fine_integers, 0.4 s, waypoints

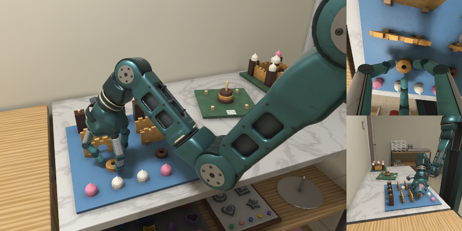R 485 182 41, 0 0 -100, -58 -82 0, 45, tips 0 -31 152, 27 16 152, -26 15 152. Base. Camera -66 398 514, 69 -51 -52, -60 -80 0
48460,18238,4067,29894,-9523,-50,4534,0,-3125,15195,2699,1558,15166,-2641,1525,15185,0,0,0

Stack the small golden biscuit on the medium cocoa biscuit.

48504,18246,2648,29911,-9524,-20,4822,0,-3256,15315,2822,1629,15297,-2852,1589,15215,-1,0,-2
